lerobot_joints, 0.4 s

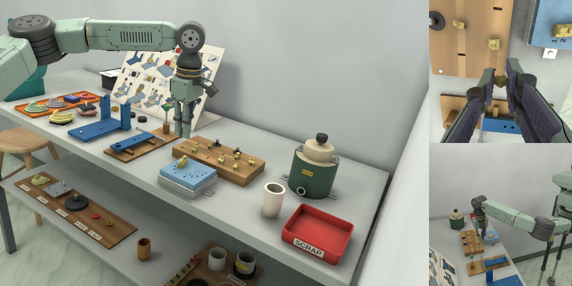R joints -13 109 86 86 72 95 27, 696 -291 95, 0 0 -100, -98 20 0, 14. Torso joints 614. Base. Camera -88 -561 461, 88 20 -43, 27 -96 10
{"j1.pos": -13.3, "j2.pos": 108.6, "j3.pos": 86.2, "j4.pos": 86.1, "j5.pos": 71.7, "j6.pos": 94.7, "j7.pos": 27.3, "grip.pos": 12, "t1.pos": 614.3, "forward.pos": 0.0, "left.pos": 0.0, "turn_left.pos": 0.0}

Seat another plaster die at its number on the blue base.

{"j1.pos": -12.5, "j2.pos": 108.1, "j3.pos": 81.1, "j4.pos": 95.4, "j5.pos": 70.8, "j6.pos": 96.9, "j7.pos": 47.6, "grip.pos": 7, "t1.pos": 614.3, "forward.pos": -0.1, "left.pos": 0.3, "turn_left.pos": 0.0}
